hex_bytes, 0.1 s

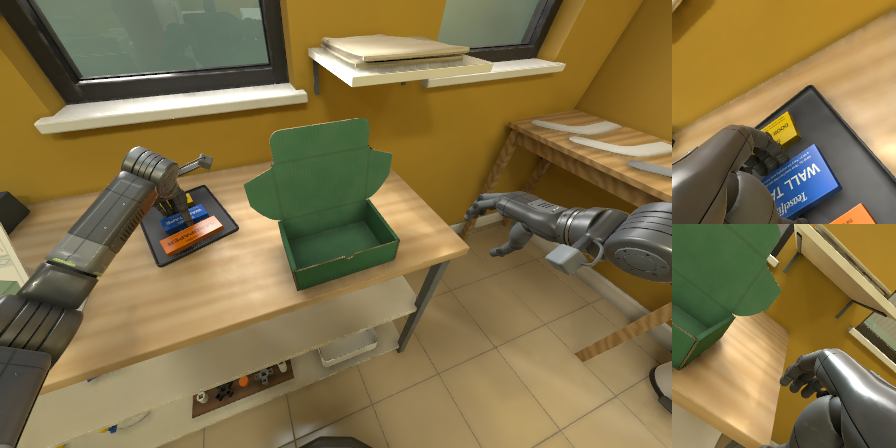R 293 355 343, -14 93 35, -35 -37 86, 66, tips 15 6 124, 21 87 125, 4 88 125, -13 88 122, -28 90 109. L -412 453 505, 0 100 0, 65 0 -76, 61, tips 15 -9 125, 21 -84 125, 4 -85 125, -12 -86 122, -27 -88 109. Base. Head 0 35. Camera 1275, 0 69 72, 100 0 0

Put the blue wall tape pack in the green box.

8008008008008008004E680080080080080080080080080080080080080080080080680580C8008008005D6800800800800800800800800800800800800800800800800800800800800
